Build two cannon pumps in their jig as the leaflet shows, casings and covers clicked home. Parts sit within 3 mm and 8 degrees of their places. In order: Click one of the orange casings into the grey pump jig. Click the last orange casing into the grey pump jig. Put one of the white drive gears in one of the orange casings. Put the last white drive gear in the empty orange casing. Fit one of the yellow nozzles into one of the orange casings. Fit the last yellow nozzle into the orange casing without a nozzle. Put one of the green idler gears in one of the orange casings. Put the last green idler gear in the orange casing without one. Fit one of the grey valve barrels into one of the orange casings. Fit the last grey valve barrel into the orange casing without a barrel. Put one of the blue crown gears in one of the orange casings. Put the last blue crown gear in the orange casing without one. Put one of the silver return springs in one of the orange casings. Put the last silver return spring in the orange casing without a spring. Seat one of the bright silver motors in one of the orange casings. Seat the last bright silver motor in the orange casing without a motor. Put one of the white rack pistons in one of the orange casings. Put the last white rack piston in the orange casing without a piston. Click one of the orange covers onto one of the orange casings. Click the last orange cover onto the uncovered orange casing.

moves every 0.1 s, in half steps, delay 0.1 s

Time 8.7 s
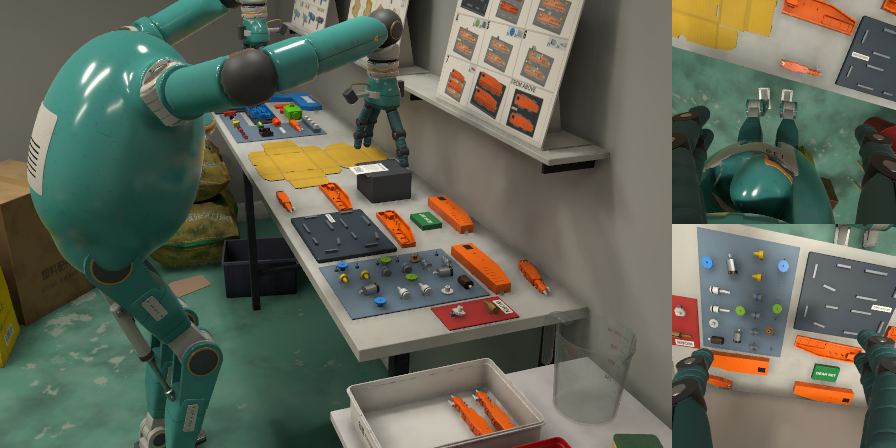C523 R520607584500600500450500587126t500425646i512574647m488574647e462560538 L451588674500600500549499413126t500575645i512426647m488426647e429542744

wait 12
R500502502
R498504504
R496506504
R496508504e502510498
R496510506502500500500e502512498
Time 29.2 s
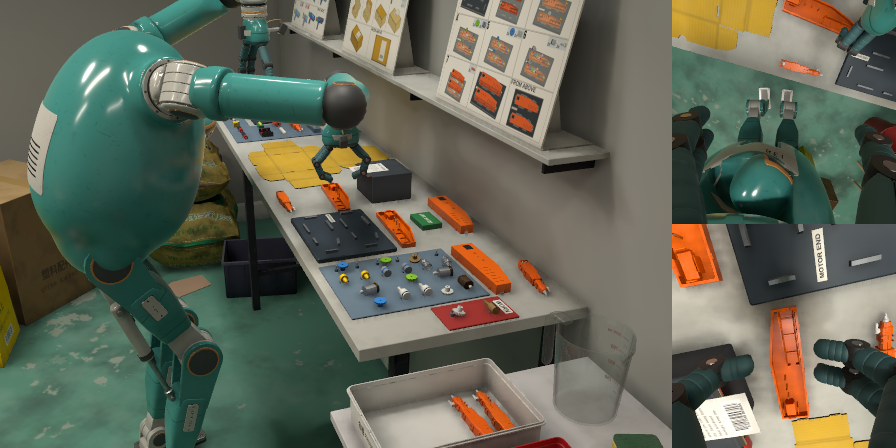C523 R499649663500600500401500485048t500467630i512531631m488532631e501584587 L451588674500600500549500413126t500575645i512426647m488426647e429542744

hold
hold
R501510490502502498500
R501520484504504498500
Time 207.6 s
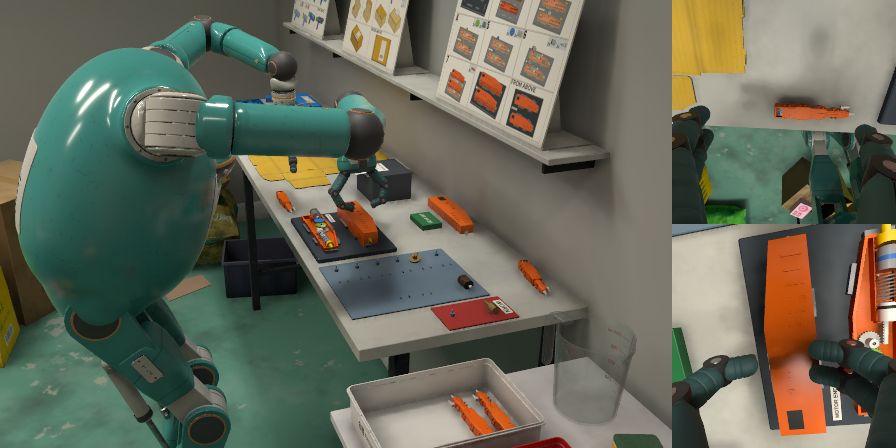C523 R511653624509598481402506481038t500471629i512526630m488527630e508591560 L466639681500600500530500405126t500575645i512426647m488426647e410568729

R585468521532580470500
R594482525536586470500
R600496526539586474500
R604508528543584474500
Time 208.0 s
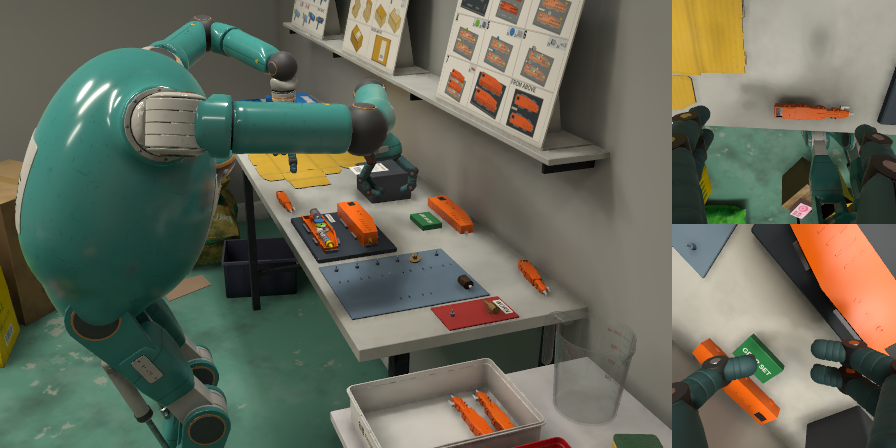C523 R531647629523597495413523544043t500469630i512530631m488530630e509588558 L466639681500600500530500405126t500575645i512426647m488426647e410568729

R610522530545582475500
R614530532547580477500
R604530530547570481500
R588528525541558486500
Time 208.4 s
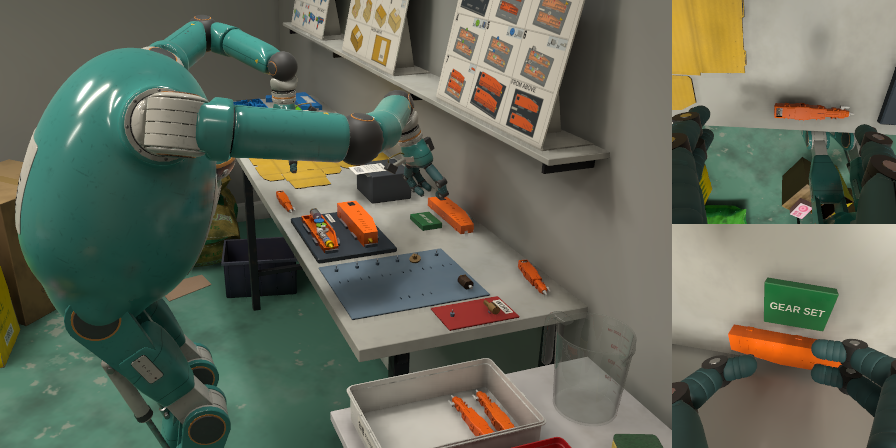C523 R555652636539592507460510591043t500469630i512530631m488530630e507593561 L466639681500600500530500405126t500575645i512426647m488426647e410568729

R567524518533544490500
R545518513524530495500
R523512509512516497500
R506504506504504498500
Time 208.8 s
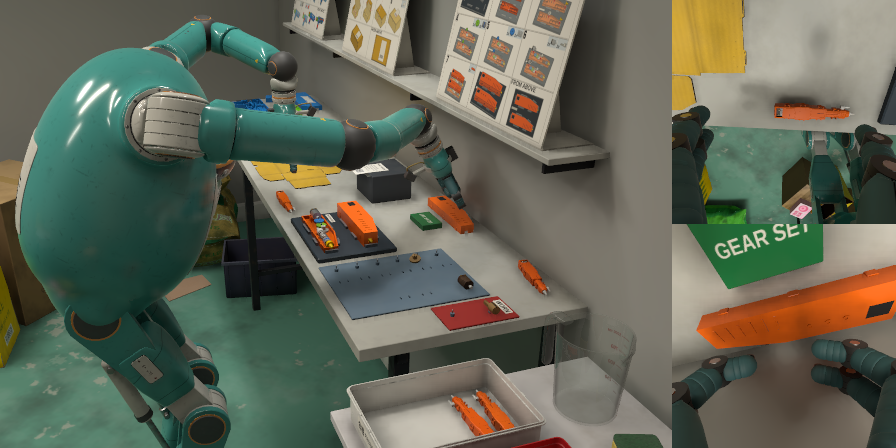C523 R568656640547587513489491599043t500469630i512530631m488530630e504598566 L466639681500600500530500405126t500575645i512426647m488426647e410568729

hold
hold
R496516504500498502500
R494530506498496506500
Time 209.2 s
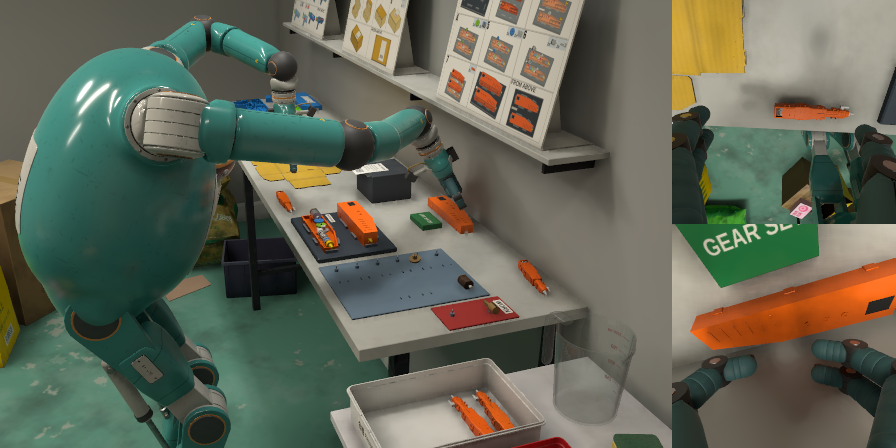C523 R569656640548587514489490599043t500469630i512530631m488530630e504598567 L466639681500600500530500405126t500575645i512426647m488426647e410568729

R494532506
R498524502
R500516500500498500500
hold
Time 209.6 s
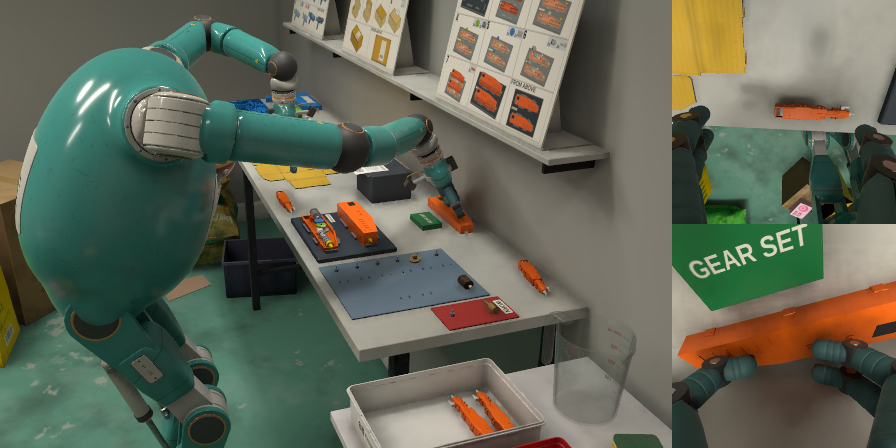C523 R568662641545588514488491599043t500469630i512530631m488530630e502600570 L466639681500600500530500405126t500575645i512426647m488426647e410568729

hold
R498506500
R500508498
R499508488500504500500
R501508476500506500500e511500477
R504508468498508500500e512500473
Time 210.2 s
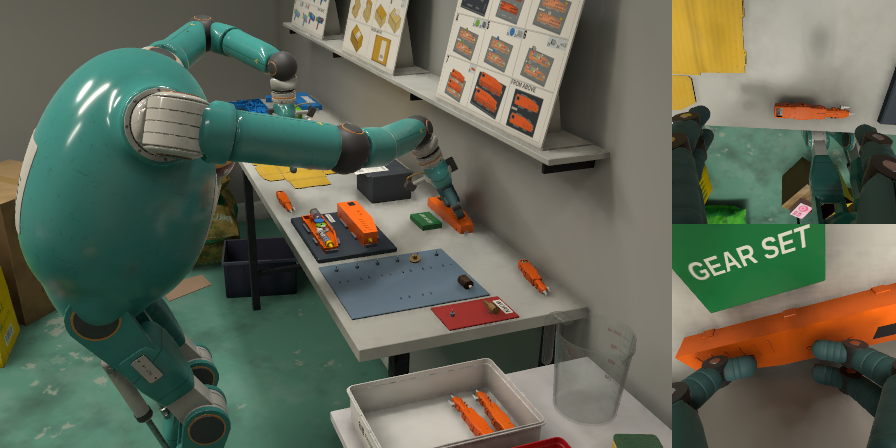C523 R568663641545588514488490599043t500470629i512530630m488530630e502601569 L466639681500600500530500405126t500575645i512426647m488426647e410568729

R506508466498508500500e510504473
R504508468498508500500t500499500e510506471
R504508466500510500500e508504471
R504508466500510500500t500498500e508506471
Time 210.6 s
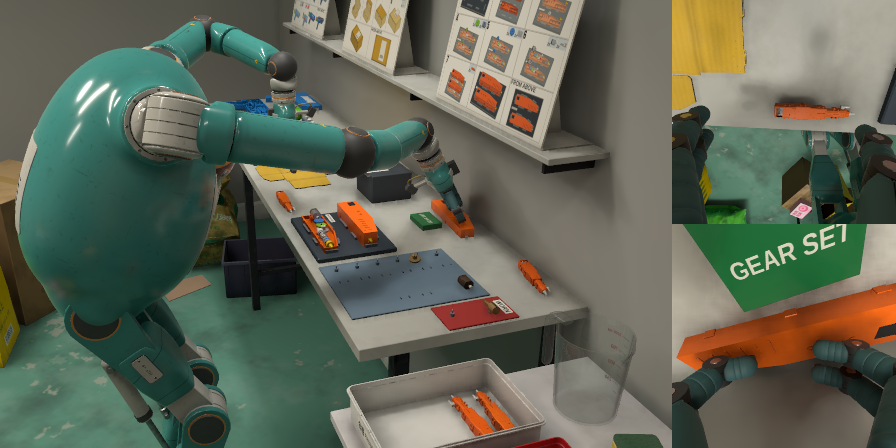C523 R568663635546588512493490599043t500470629i512531630m488530630e505601563 L466639681500600500530500405126t500575645i512426647m488426647e410568729

R504508466498508500500t500498501i500499502
R504508466498508500500
R504508464498510500500
R500508464498510500500
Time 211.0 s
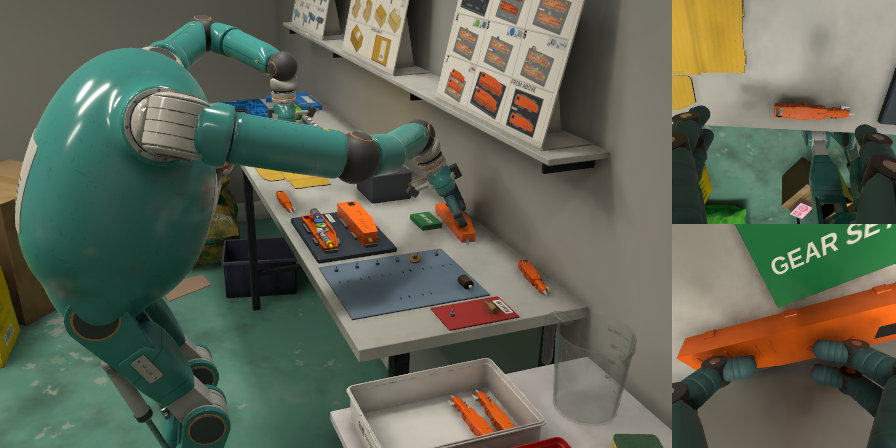C523 R569663628547588509499490599044t500469629i512530630m488530630e506601557 L466639681500600500530500405126t500575645i512426647m488426647e410568729

R496508466498508502500
R496508466498508502500
R496508466498510500500
R494508466498510500500
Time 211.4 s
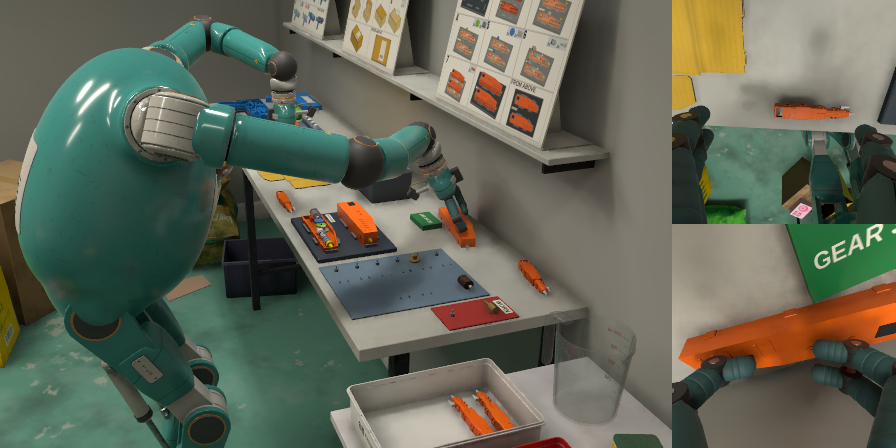C523 R568663621546588506506490599044t500469629i512531630m488530630e508602551 L466639681500600500530500405126t500575645i512426647m488426647e410568729

R494508466498508500500
R494508466498508500500
R496508466498510500500
R496508466498510500500i500498501
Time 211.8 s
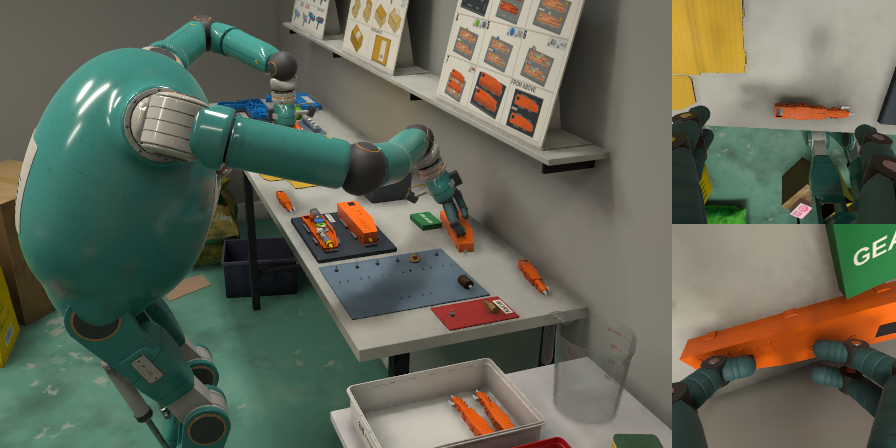C523 R567663615547588503512490599045t500468630i512531631m488530630e508603545 L466639681500600500530500405126t500575645i512426647m488426647e410568729

R496508466498508500500
R494508472498508500500
R497508478
R499506488
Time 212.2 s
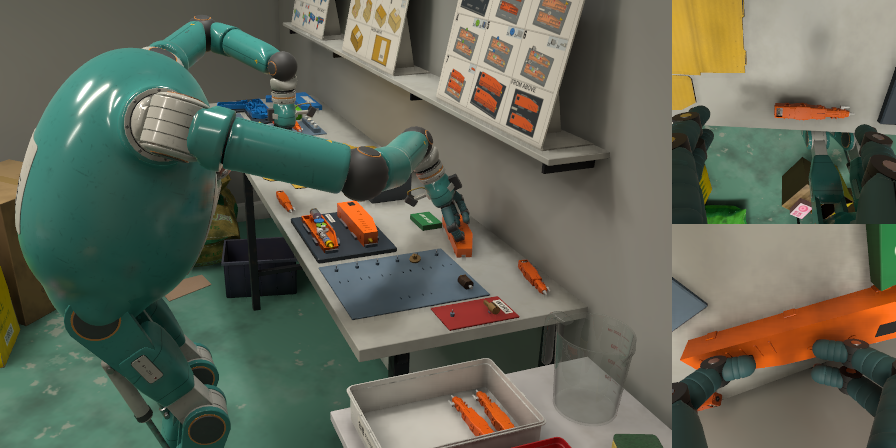C523 R566663609547588500518490598045t500468630i512530631m488530630e509603540 L466639681500600500530500405126t500575645i512426647m488426647e410568729

R500500494t500500501
R500490496
R500480498500502500500t500501500
R502482500
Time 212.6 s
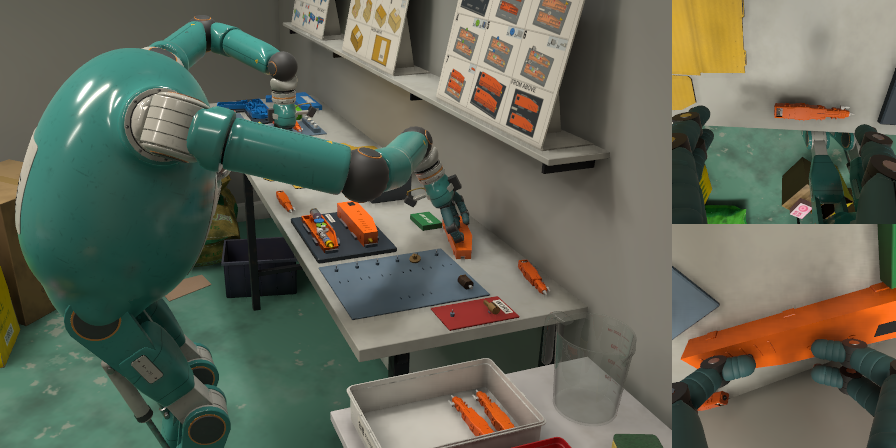C523 R565662607547588499519491598044t500468630i512529631m488530630e509603539 L466639681500600500530500405126t500575645i512426647m488426647e410568729

Ri500501499
hold
hold
R498494502512516505500t500496502i500505503m500505504
R498488504527536510500
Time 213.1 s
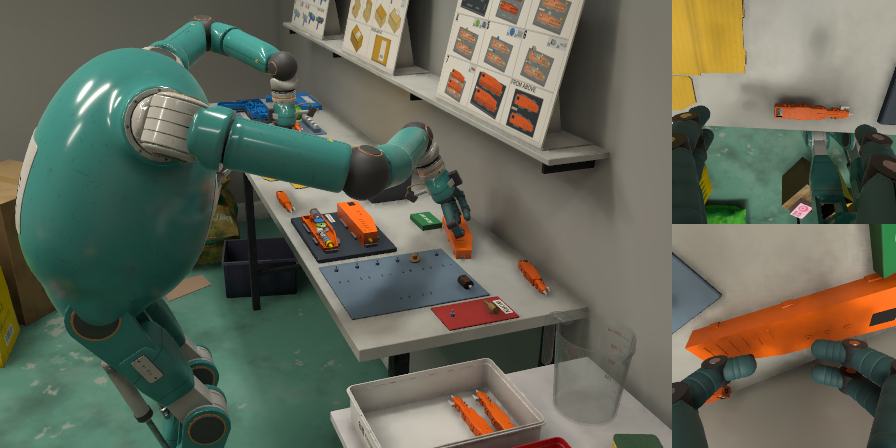C523 R566660607547588499519490598044t500469630i512530631m488530630e509602539 L466639681500600500530500405126t500575645i512426647m488426647e410568729

R498488504539554516500e498506492
R498488506549568519500e495512488
R498494508553576521500e493522488
R499502510552576525500t500500501
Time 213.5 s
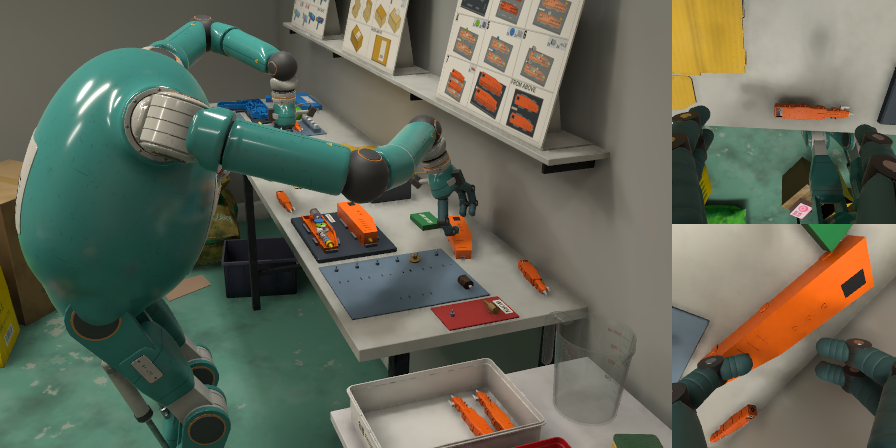C523 R565657609538592508556470577052t500465632i512534634m488534634e508604537 L466639681500600500530500405126t500575645i512426647m488426647e410568729

R499512510550576529500
R501516510546572531500
R502520508536560528500
R504518504525544523500t500499500
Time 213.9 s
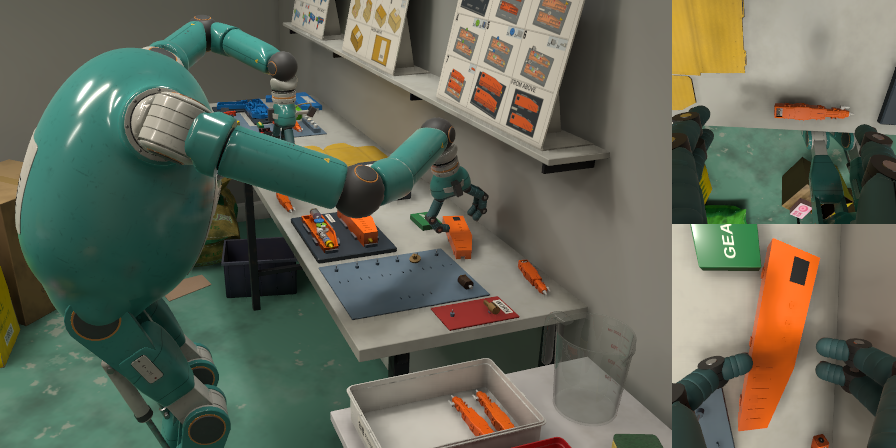C523 R565659611527593524592468521052t500465633i512534634m488535634e506610536 L466639681500600500530500405126t500575645i512426647m488426647e410568729

R502512502513524511500
hold
R500500500500500500500
hold
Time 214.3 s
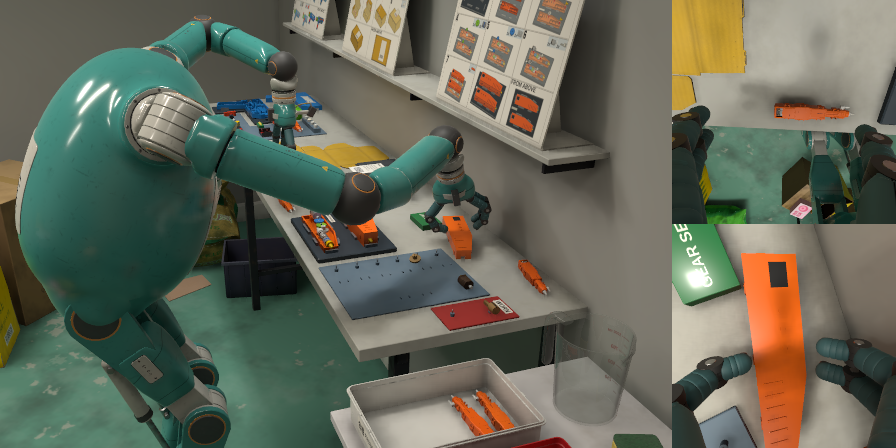C523 R565661612523593529597477497053t500464633i512534634m488535634e505613537 L466639681500600500530500405126t500575645i512426647m488426647e410568729

R502502500500498502500
R502512502497496510500
R502524504493492520500
R502528504491494523500
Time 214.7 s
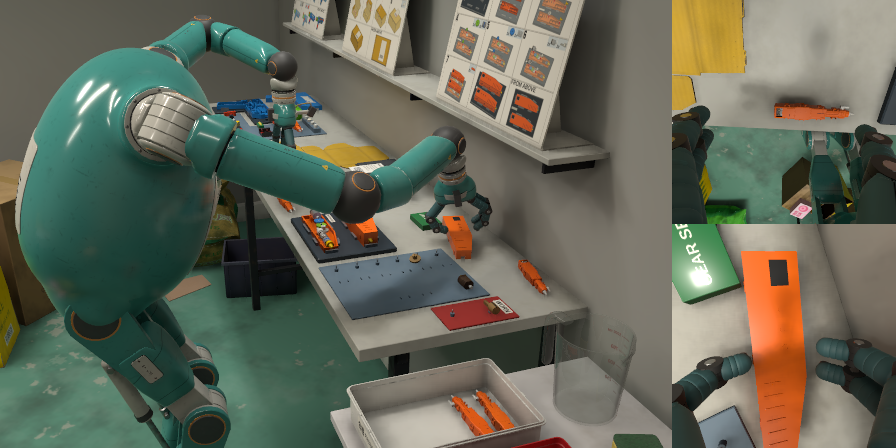C523 R565662612519594529598480499053t500464633i512534634m488535634e505612539 L466639681500600500530500405126t500575645i512426647m488426647e410568729

R502522502493498520500
R500512500497500512500
R500504500498500504500
hold
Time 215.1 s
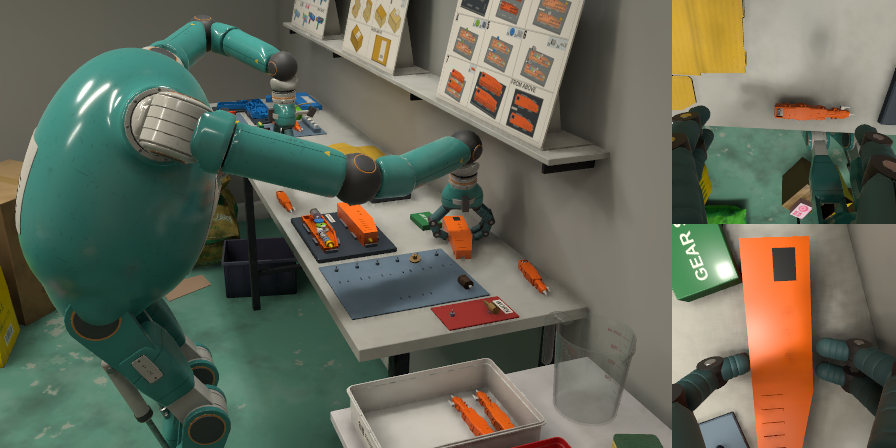C523 R565667612505597525600495502053t500464633i512534634m488535634e506608549 L466639681500600500530500405126t500575645i512426647m488426647e410568729

hold
Rt500504497i500496497m500496496
Rt500505497i500495497m500495497
hold
Rt500501499i500497499m500496499
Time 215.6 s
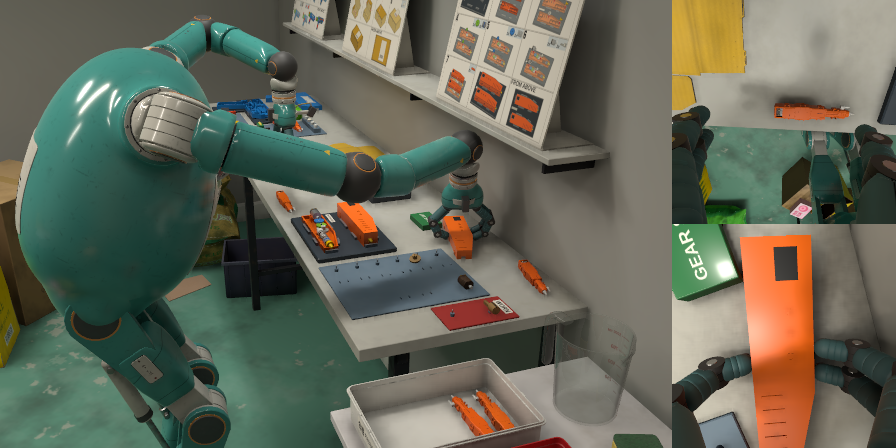C523 R565667612505597524600495502047t500467631i512531632m488531631e506608550 L466639681500600500530500405126t500575645i512426647m488426647e410568729

Rt500501501i500497498m500499499
Rt500510498i500490496m500493497
Rt500520494i500485494m500487495
Rt500522491i500483493m500485494
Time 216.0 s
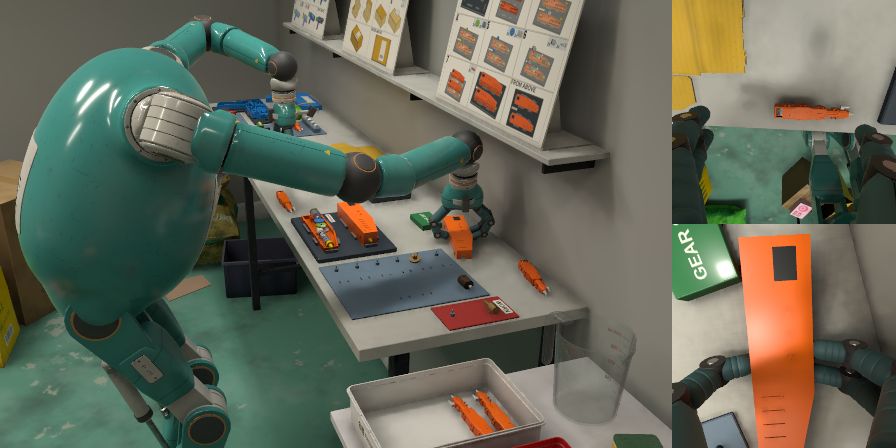C523 R566667612505597524600495502044t500468631i512529630m488529630e506608550 L466639681500600500530500405126t500575645i512426647m488426647e410568729

Ri500481493m500482493
Rt500521487i500480493
hold
R500494500502500494500
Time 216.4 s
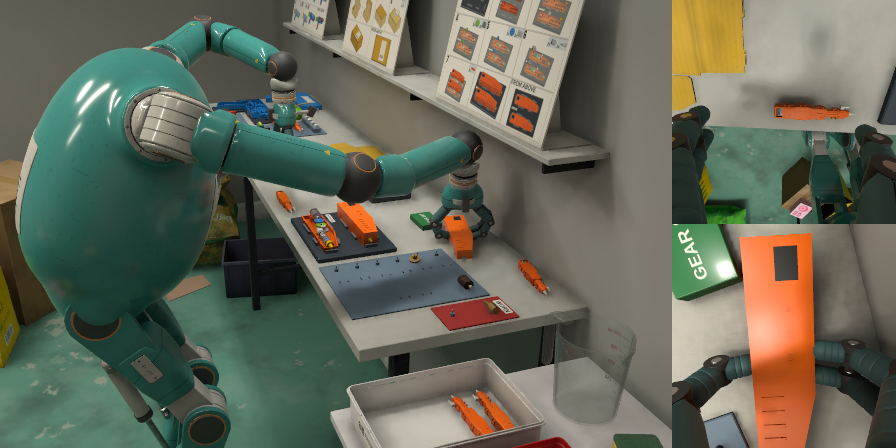C523 R566667612505597524600495502041t500470631i512528630m488528630e506608550 L466639681500600500530500405126t500575645i512426647m488426647e410568729

R498484500505500486500
R484472499509500479500
R466460500509498479500
R438454502505494490500e496512438
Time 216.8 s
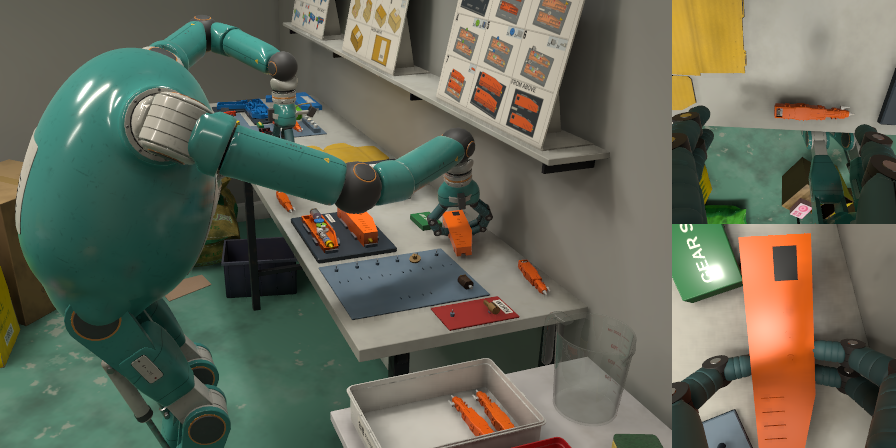C523 R564664612514595528599485502041t500469630i512528630m488528630e505612542 L466639681500600500530500405126t500575645i512426647m488426647e410568729

R414452505500490500500
R398458506494488508500
R388468506493486512500
R384478507493486512500
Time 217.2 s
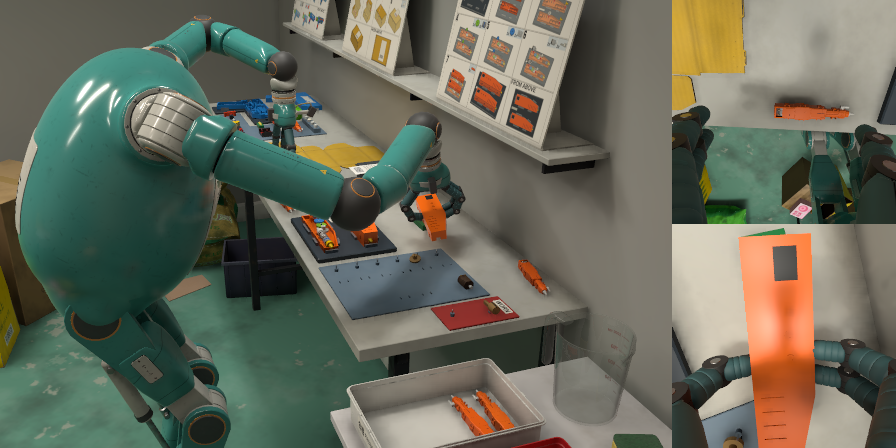C523 R547654613515594529598482508041t500469630i512528630m488528630e504614531 L466639681500600500530500405126t500575645i512426647m488426647e410568729

R382486507493486510500
R380492509495486510500
R380496509496486508500
R380504507496486508500e490518505
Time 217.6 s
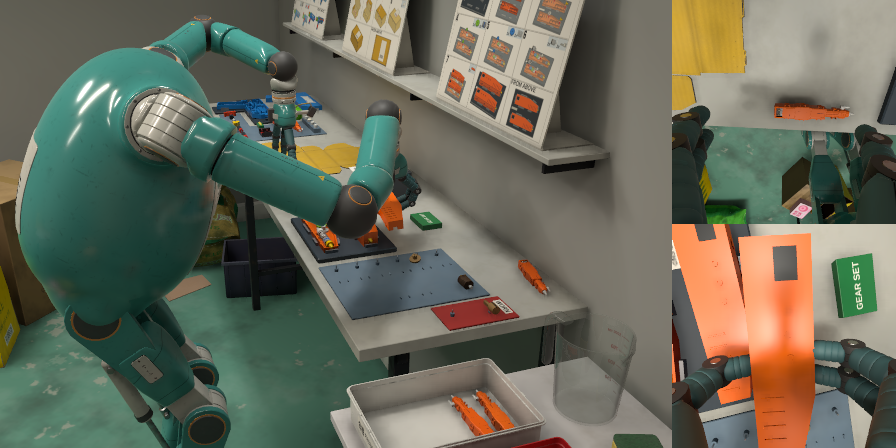C523 R522650614506596526598489518041t500469630i512528630m488528630e503617530 L466639681500600500530500405126t500575645i512426647m488426647e410568729

R384508507498486508500
R400514506498488506500e490518509
R418516507498492506500e500502504
R440518503498494504500e502498502
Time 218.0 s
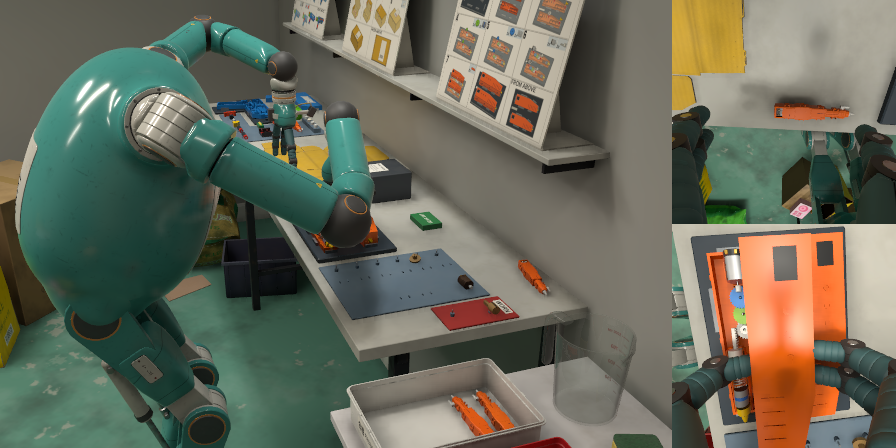C523 R497651615499597525596494528041t500469630i512528630m488528630e500621531 L466639681500600500530500405126t500575645i512426647m488426647e410568729

R460518502500496504500
R478512501
R494502500500498502500
R500500500
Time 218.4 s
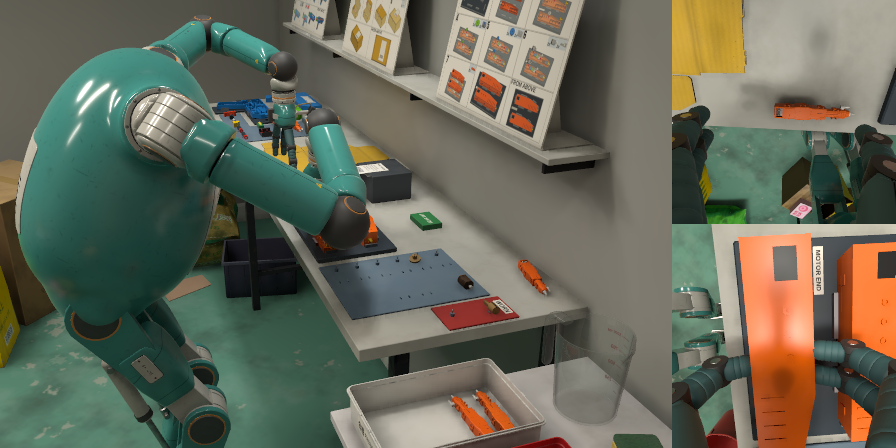C523 R487655616496597525595496530041t500469630i512528630m488528630e500622531 L466639681500600500530500405126t500575645i512426647m488426647e410568729

hold
hold
R500504504498500500500
R500510506498502502500
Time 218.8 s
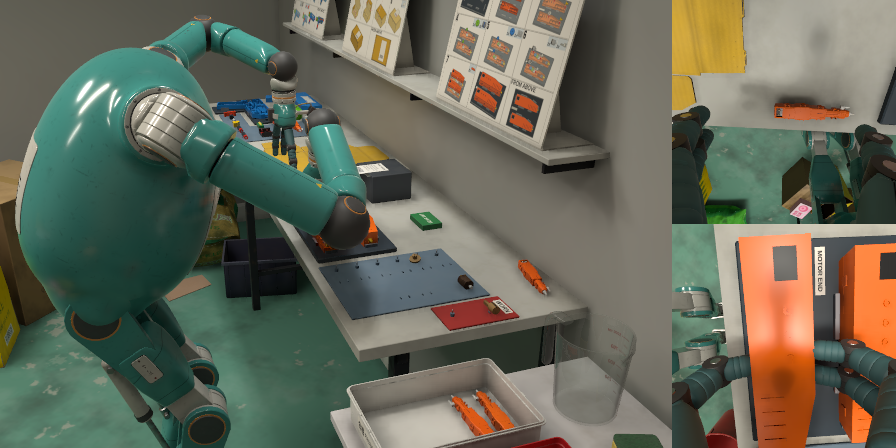C523 R487655616495597525595496531041t500469630i512528630m488528630e500622531 L466639681500600500530500405126t500575645i512426647m488426647e410568729

R500516506
R500518502
R498520500
R500520500t500522487i500481494m500483494
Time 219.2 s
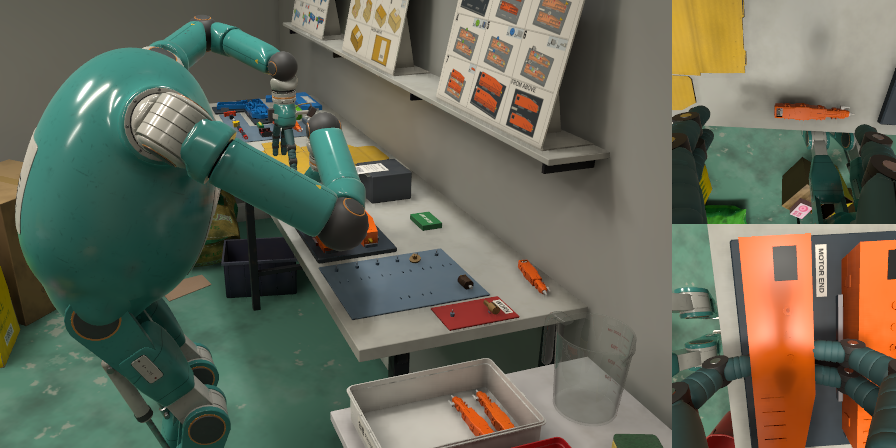C523 R487658617495597524595498530041t500469630i512528630m488528630e499623532 L466639681500600500530500405126t500575645i512426647m488426647e410568729

R500518500
R500516500
R500518500
R500522500
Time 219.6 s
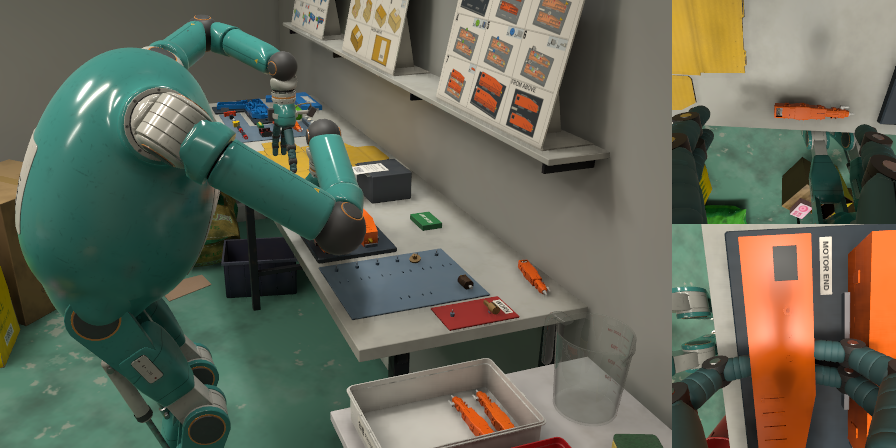C523 R487661617495597525595497530042t500469629i512528630m488528630e498625531 L466639681500600500530500405126t500575645i512426647m488426647e410568729

R500526500t500522490i500480493m500483494
R500526498
hold
hold
